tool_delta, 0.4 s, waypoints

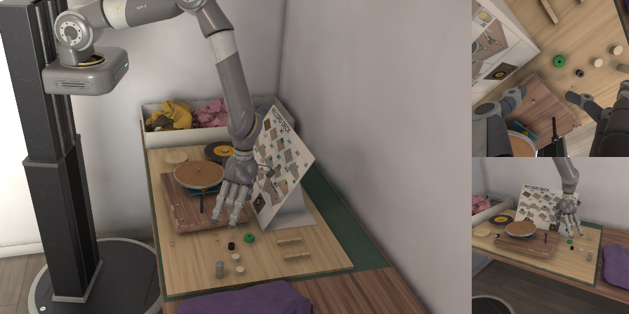R 42 838 1153, -1 100 -1, -43 -1 -90, 72, tips 0 -58 176, 30 125 157, 0 37 166, -30 119 162. Base. Camera 959, 2 50 87, 100 -3 0

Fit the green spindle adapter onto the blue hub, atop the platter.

R538521540501500497478t500518487i500499500m500494494r500506494 B500500500
